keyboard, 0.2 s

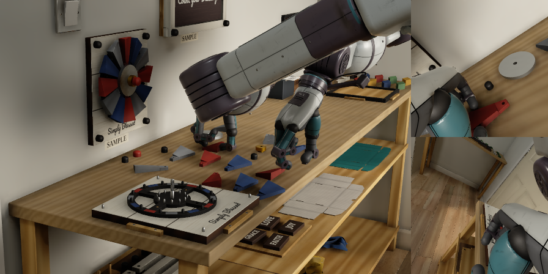R 202 437 1366, 0 100 0, -72 -1 -69, 24, tips 24 28 134, 25 89 135, 9 54 93. L 32 529 1796, -6 100 2, 90 6 -43, 21, tips 24 -30 134, 25 -87 136, 9 -54 93. Base. Camera 531, 1 27 96, 100 -2 0

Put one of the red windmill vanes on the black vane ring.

L> x4 index 1 4 0
